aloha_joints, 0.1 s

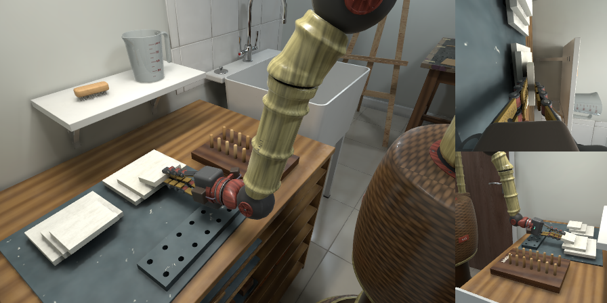R joints -42 26 85 59 -149 69 85, 602 330 816, 95 21 -21, 21 5 98, 15. Torso joints 264. Base. Camera 42 613 1310, 62 -55 -56, -67 -75 -1
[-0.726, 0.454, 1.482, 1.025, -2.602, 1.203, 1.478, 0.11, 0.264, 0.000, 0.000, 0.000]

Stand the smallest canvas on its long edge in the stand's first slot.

[-0.728, 0.438, 1.484, 1.037, -2.593, 1.202, 1.484, 0.00, 0.264, 0.000, 0.000, 0.000]
